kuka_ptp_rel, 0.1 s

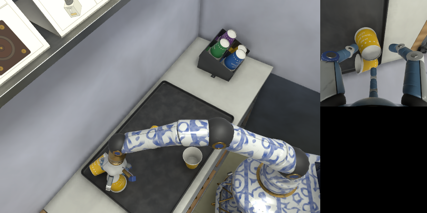R joints -3 49 6 60 3 54 -25, 723 102 107, 29 15 -95, 82 48 32, 81, tips 0 -49 147, 42 24 147, -42 24 147. Torso joints 461. Base. Camera 399 397 1111, 15 -54 -83, -98 -16 -7

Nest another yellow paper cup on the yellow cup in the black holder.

PTP_REL {A1 0.08, A2 0.41, A3 0.04, A4 0.80, A5 0.01, A6 -1.19, A7 -0.15}
GRIP(60.5)
SET_thumb({thumb_x 0.0, thumb_y 4.5, thumb_z 0.0})
SET_index({index_x -3.3, index_y -2.1, index_z 0.0})
SET_middle({middle_x 3.3, middle_y -2.1, middle_z 0.0})
